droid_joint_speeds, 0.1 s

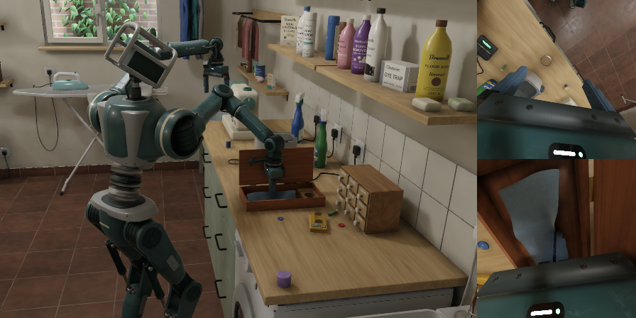R joints 107 -19 120 116 85 61 128, 349 -410 25, -1 0 -100, 63 78 -1, 2. L joints 133 5 -111 61 -45 98 -129, 480 16 350, 0 0 -100, 0 100 0, 110. Torso joints 421. Base. Camera -1003 -1370 774, 72 60 -34, 65 -76 2

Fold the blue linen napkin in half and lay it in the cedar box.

[0.00, 0.00, 0.00, 0.00, 0.00, 0.00, 0.00, 0.79, 0.00, 0.00, 0.00, 0.00, 0.00, 0.00, 0.00, 0.00, 0.000, 0.000, 0.000, 0.00]
